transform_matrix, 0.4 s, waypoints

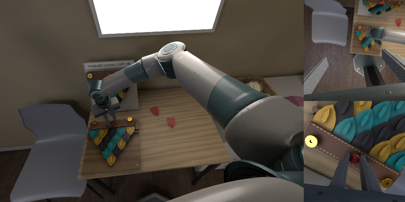R 609 24 71, 0 0 -100, -12 99 0, 23. L 610 171 690, 0 0 -100, 0 -100 0, 128. Base. Head -21 50. Camera 128 -27 773, 59 -24 -77, -37 -93 0
right matrix: -0.992 -0.125 0.000 0.609 -0.125 0.992 -0.005 0.024 0.000 -0.005 -1.000 0.071; gripper: 0.023
left matrix: 1.000 0.001 -0.002 0.610 0.001 -1.000 0.000 0.171 -0.002 0.000 -1.000 0.690; gripper: 0.128
base: 0.000 0.000 0.000
head: -0.375 0.873

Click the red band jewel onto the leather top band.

right matrix: -0.992 -0.125 0.000 0.609 -0.125 0.992 -0.004 0.023 0.000 -0.004 -1.000 0.057; gripper: 0.000
left matrix: 1.000 0.001 -0.001 0.610 0.001 -1.000 0.001 0.171 -0.001 -0.001 -1.000 0.690
